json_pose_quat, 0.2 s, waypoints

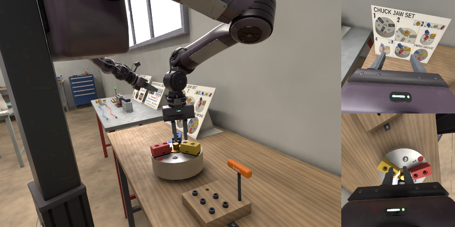R 301 -86 943, 0 0 -100, -80 59 0, 26. L 540 373 1061, 81 -15 -57, -18 -98 0, 70. Base. Camera -198 -628 1232, 63 73 -26, 74 -67 -10
{"right": {"position": [0.301, -0.086, 0.943], "rotation": [0.002, -0.451, 0.893, 0.000], "gripper": 0.026}, "left": {"position": [0.540, 0.373, 1.061], "rotation": [0.041, 0.882, -0.079, 0.462], "gripper": 0.070}, "base": [0.000, 0.000, 0.000]}

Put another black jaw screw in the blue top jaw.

{"right": {"position": [0.277, -0.125, 0.943], "rotation": [0.001, -0.637, 0.771, 0.000]}, "left": {"position": [0.540, 0.373, 1.060]}}
